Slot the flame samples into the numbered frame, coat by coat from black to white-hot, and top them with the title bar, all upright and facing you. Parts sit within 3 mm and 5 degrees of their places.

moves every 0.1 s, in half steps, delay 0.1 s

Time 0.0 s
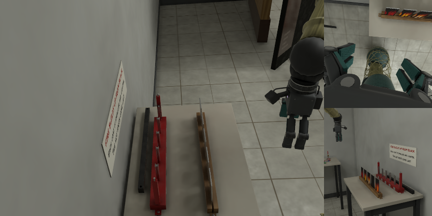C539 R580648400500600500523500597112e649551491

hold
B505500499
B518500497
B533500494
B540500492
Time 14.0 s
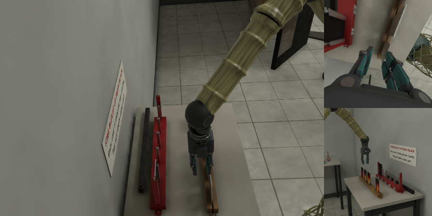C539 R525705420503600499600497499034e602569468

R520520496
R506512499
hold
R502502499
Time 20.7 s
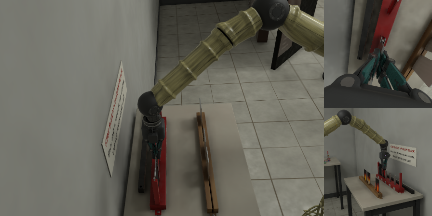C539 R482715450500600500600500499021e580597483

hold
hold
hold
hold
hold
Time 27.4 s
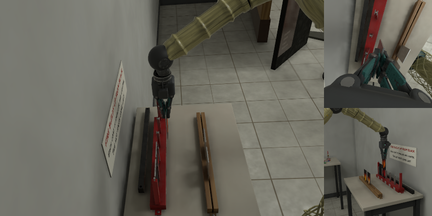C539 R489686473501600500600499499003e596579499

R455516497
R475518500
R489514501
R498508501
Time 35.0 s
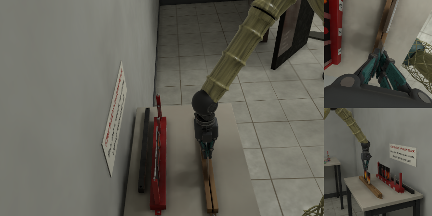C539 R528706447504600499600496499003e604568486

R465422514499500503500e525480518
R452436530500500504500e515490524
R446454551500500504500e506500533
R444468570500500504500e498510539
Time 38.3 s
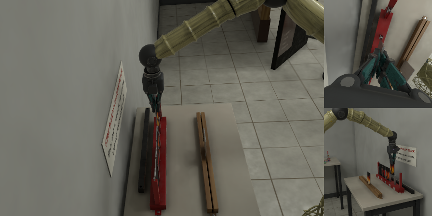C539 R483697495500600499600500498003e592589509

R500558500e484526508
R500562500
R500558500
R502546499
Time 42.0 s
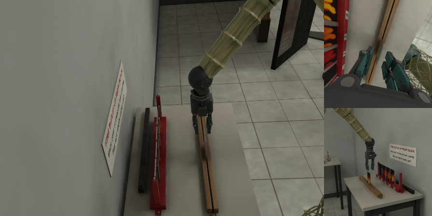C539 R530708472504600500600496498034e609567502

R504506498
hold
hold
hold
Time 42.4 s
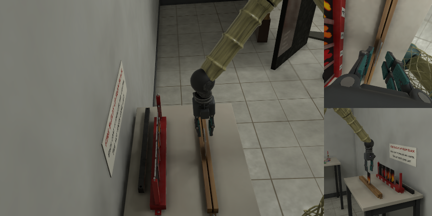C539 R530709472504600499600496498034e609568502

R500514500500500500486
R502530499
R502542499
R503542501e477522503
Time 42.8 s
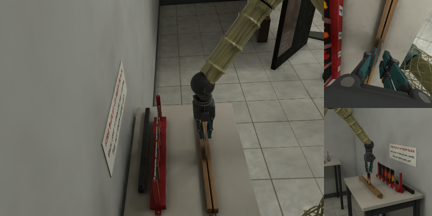C539 R531716472505600500600495499020e606570501

R503536501e480520506
R503526501e485514501
R502514499e492508498
Re497502499
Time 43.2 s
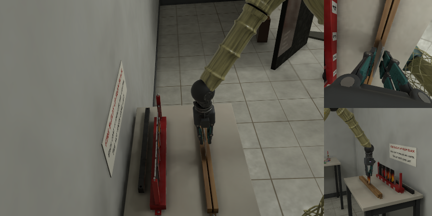C539 R531721472505600499600495499020e603573502

hold
R500498500499500498480
R500500500
hold
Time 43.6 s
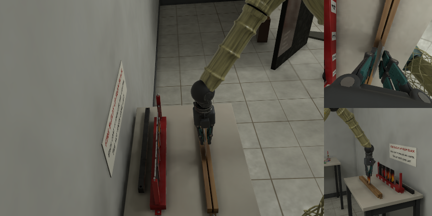C539 R531721472505600499600495499003e603573502

hold
hold
hold
R500494500
R500484500
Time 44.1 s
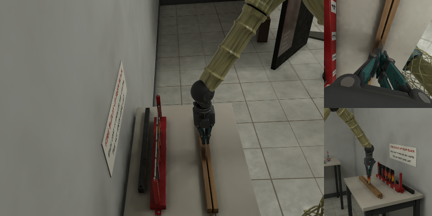C539 R531720472505600499600495499003e603573503

R498466501
R496448500
R488428499499500503500
R480418501
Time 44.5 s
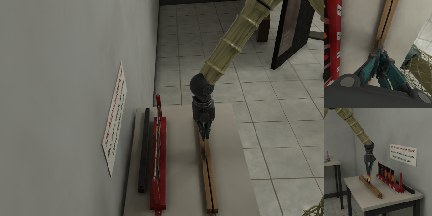C539 R530710473504600499600496499003e608568503

R466420513500500504500e530480514
R453432527500500504500e517494520
R446450547500500504500e505506527
R442464562500500504500e497514533
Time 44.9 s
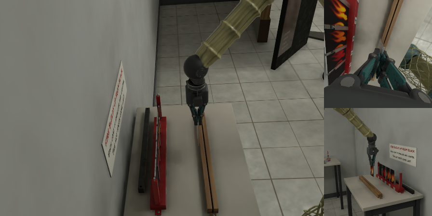C539 R520695478502600499600498499003e613566507

R445474576e496520539
R451476587e496522540
R456478591501500502500e496522543
R457480590e494524540
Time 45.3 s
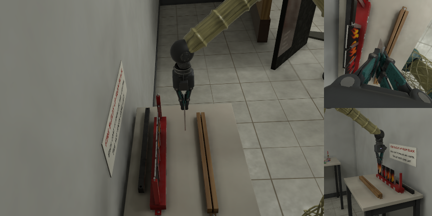C539 R509689497500600499600500499003e612571517

R450482585e487530534
R444484577e477536526
R433486562e466540513
R428492543e455546501
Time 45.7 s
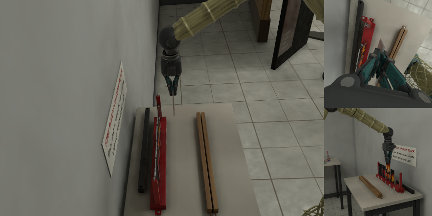C539 R497685514500600498600500499003e607579523

R430502521e452546491
R440512507e457544487
R460518501e469532489
R479518500e481520494
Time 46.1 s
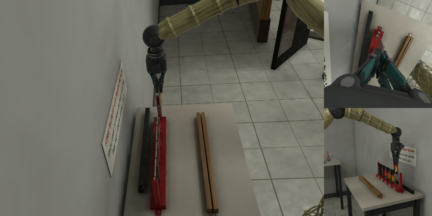C539 R484687518501600499600499499003e597589521

R492512498e492510498
R498508496e497504499
Re498500501
hold
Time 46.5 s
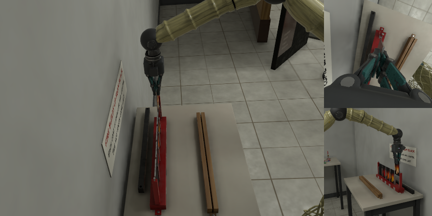C539 R483689517500600499600500499003e596590521

hold
hold
R499504498
R499510498
R499516498501500497500
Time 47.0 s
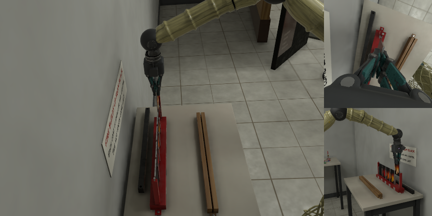C539 R483691517500600499600500499003e596591521

R499520498
R499526498500500500500
R500532500
R501544502
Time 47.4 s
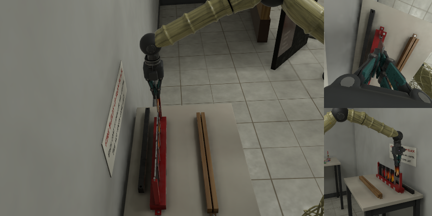C539 R483696517501600499600499499003e594593521

R500556500e488526507
R499562498e486530507
R500558500e487526505
R502544499e488518504
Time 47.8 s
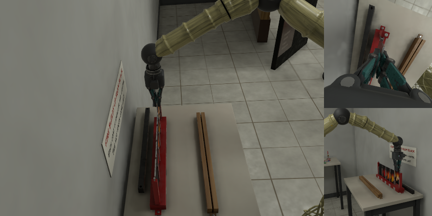C539 R483710517501600499600499499003e590599522

R501530497
R502518499
R502514499
R500506500
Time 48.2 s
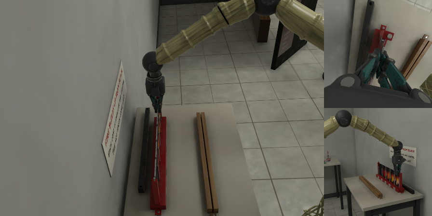C539 R483714517501600499600499499003e589601522

hold
hold
R500502500500500500528
R500500500
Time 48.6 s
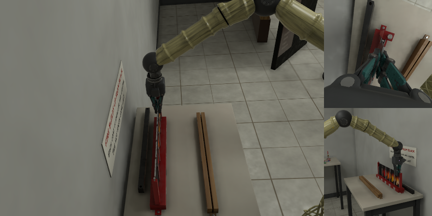C539 R483715517501600499600499499017e589601522

hold
R501498497
hold
hold
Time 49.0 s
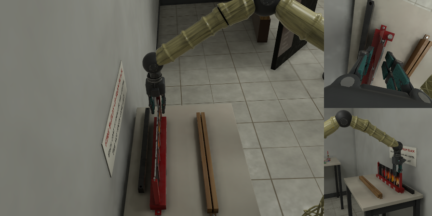C539 R483715517501600499600499499034e589601522

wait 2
R500492500500500500503
R500484500
R498466496
R494450492
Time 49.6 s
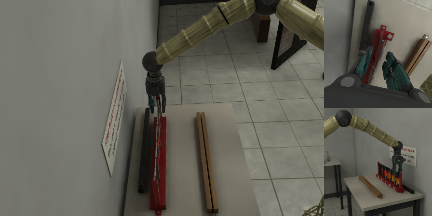C539 R483712517501600499600499499037e590600521

R483438480
R470440469e494494476
R454462452e477514465
R444490441e461534453
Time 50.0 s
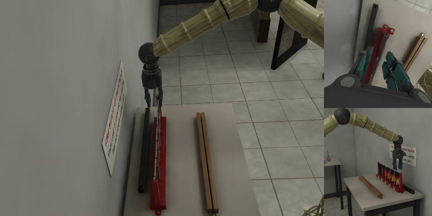C539 R478700512500600499600500499037e588598516

R446522436500502500500e458544450
R456548438501502502500e456550455
R472572447
R485588458
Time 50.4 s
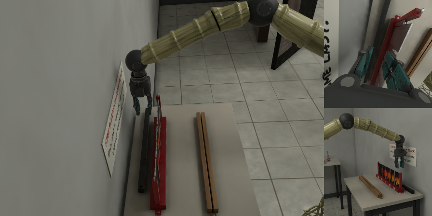C539 R467706499500600499600500498037e579609506

R494594472
R499592480
R503578489e485538501
R503558494
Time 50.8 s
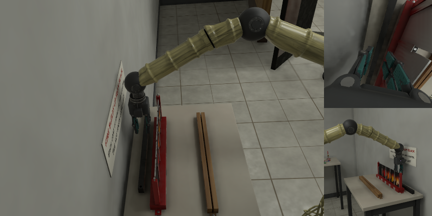C539 R465726493500600500600500498037e574619503

R501534497
R502518499
hold
R500502500
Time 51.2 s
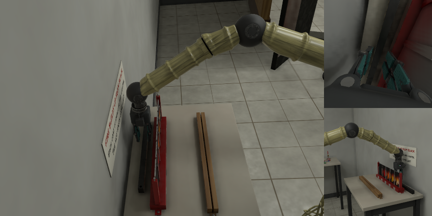C539 R466733492500600499600500498037e573622503

hold
hold
hold
R500514500
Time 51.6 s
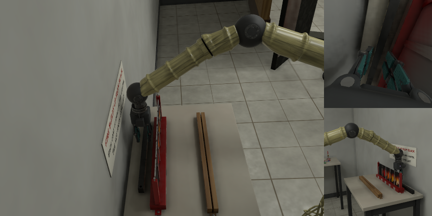C539 R465734492500600499600500498037e573622503

R500530500
R499540498
R499540498
R500534500
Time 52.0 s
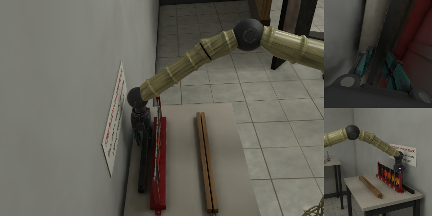C539 R465742492500600499600500498037e571627503

R500526500
R500514500
R500504500
hold
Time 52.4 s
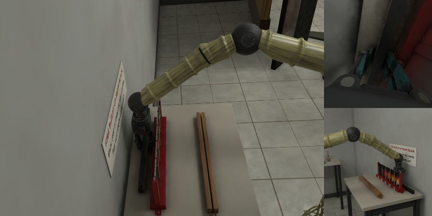C539 R465745492500600499600500498037e570629503

R500498500500500500463
hold
hold
R502500499
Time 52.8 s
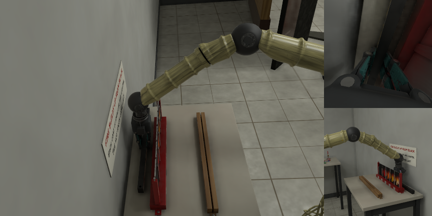C539 R465745492500600499600500498022e570629503

hold
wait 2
R500494500
R500484500
R500464500e508480507
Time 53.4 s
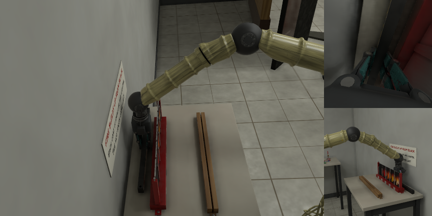C539 R465744492500600499600500498021e571628503

R501442497e513468507
R501418497e515454503
R501404497e519448501
R499396498
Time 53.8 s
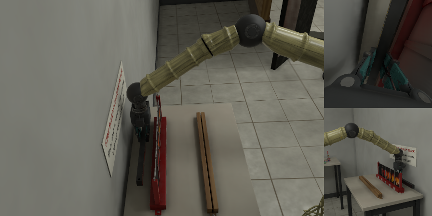C539 R465727492499600499600501498021e574618504

R502396499
R502394499500498500500
R505396497500496500500
R519406497499490498500e527448508
